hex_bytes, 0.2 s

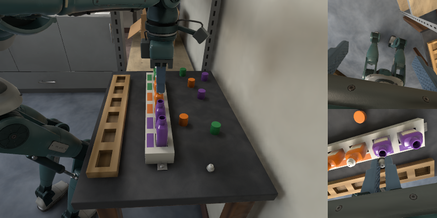R -2 257 436, 0 100 0, 2 0 -100, 11. L -421 -19 1006, 0 100 0, 83 0 -56, 110. Base. Camera 420, 2 60 80, 100 -3 0

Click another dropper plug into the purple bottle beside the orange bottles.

7FB80C8F0800800800F0F800800800800800800000800800800
